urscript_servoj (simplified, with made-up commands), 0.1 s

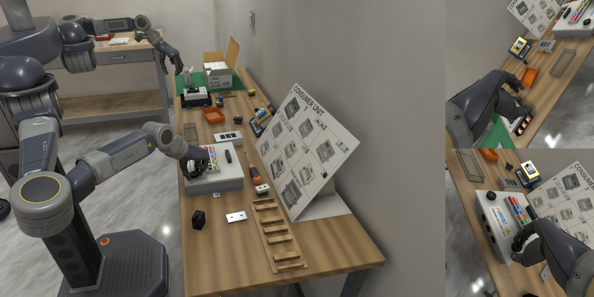R joints 69 75 -101 113 64 -49 13, 448 -178 79, 1 1 -100, 81 59 1, 25, tips 16 23 125, 25 63 127, 6 63 125, -10 43 56, -22 42 51. L joints 101 101 -86 102 118 -58 -28, 402 405 227, 0 0 -100, -90 43 0, 37, tips 15 -21 124, 24 -72 126, 6 -73 125, -10 -40 66, -21 -39 59. Torso joints 603. Base. Camera 441 -902 656, 12 82 -56, 99 -16 -4
right: servoj([1.1975, 1.3136, -1.7629, 1.9661, 1.1229, -0.8527, 0.2267])
right: rq_move(189)
right: set_thumb([0.016, 0.023, 0.125])
right: set_index([0.025, 0.063, 0.127])
right: set_middle([0.006, 0.063, 0.125])
right: set_ring([-0.010, 0.043, 0.056])
right: set_little([-0.022, 0.042, 0.051])
left: servoj([1.7625, 1.7650, -1.4980, 1.7830, 2.0655, -1.0099, -0.4948])
left: rq_move(157)
left: set_thumb([0.015, -0.021, 0.124])
left: set_index([0.024, -0.072, 0.126])
left: set_middle([0.006, -0.073, 0.125])
left: set_ring([-0.010, -0.040, 0.066])
left: set_little([-0.021, -0.039, 0.059])
set_torso([0.603])
set_base([0.000, 0.000, 0.0000])

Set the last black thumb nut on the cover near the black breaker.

right: rq_move(150)
right: set_thumb([0.016, 0.019, 0.125])
right: set_index([0.024, 0.074, 0.126])
right: set_middle([0.006, 0.072, 0.125])
right: set_ring([-0.010, 0.040, 0.060])
right: set_little([-0.021, 0.040, 0.054])
left: set_little([-0.021, -0.039, 0.060])
set_base([0.000, 0.000, -0.0001])
